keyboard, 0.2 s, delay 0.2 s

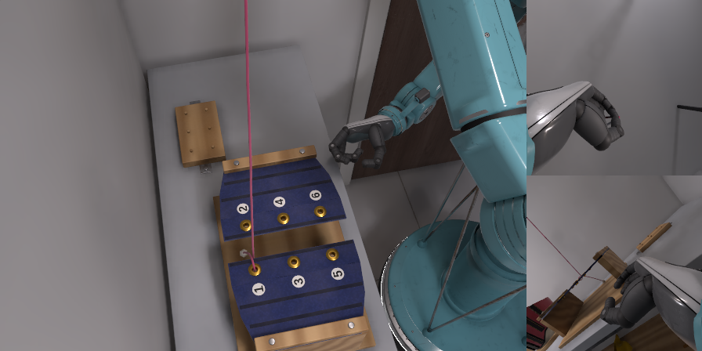R 153 860 540, -20 0 -98, -98 0 20, 12, tips 18 28 107, 17 66 108, 6 44 74. L -19 157 457, -57 -65 50, 67 -1 74, 0, tips 18 -39 107, 19 -49 108, 7 -45 63. Base. Camera 1674, -2 85 52, 100 3 0

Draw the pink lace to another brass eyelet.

L> a11 r38 w5 i1 j2
